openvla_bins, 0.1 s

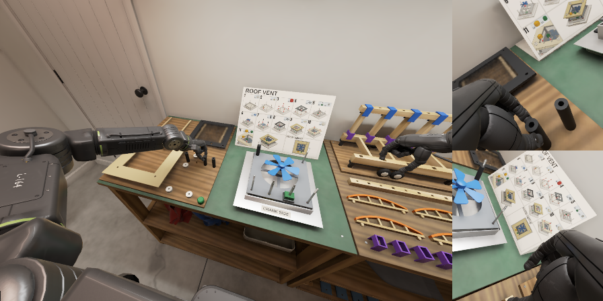R 477 35 430, 0 74 68, -34 -64 69, 24, tips 13 14 105, 13 65 106, 5 37 62, -8 33 56, -18 32 50. L -100 31 683, 24 78 58, -38 63 -68, 3, tips 13 -29 105, 13 -52 105, 6 -37 55, -8 -33 50, -18 -33 45. Base. Camera 544, 0 -73 -68

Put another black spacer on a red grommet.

128 128 128 128 128 128 77 128 128 128 128 128 128 128 128 128 128 128 128 128 128 128 128 121 120 128 128 128 0 128 128 128 128 128 128 128 128 127 128 127 127 128 128 128 128 128 128
